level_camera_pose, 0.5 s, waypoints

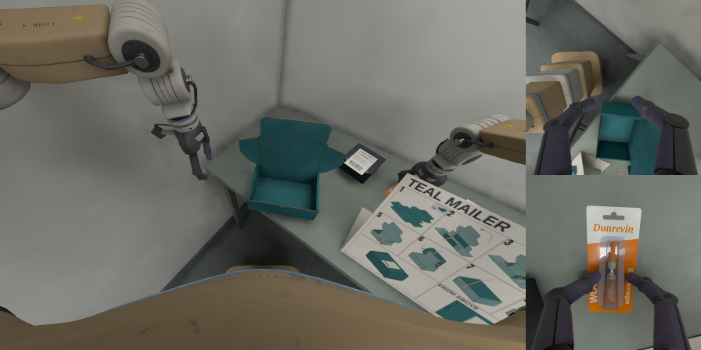R 555 584 338, 10 99 6, 52 0 -85, 36, tips 0 -27 146, 0 26 146. L -163 397 309, 3 100 0, 0 0 100, 53, tips 0 35 146, 0 -34 146. Base. Head 0 55. Camera 602, 0 82 57, 100 0 0
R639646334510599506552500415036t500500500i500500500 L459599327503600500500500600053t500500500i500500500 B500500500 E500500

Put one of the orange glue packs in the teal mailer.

R639646335510599507552500415022t500508501i500492501 L459599327503600500500500600054
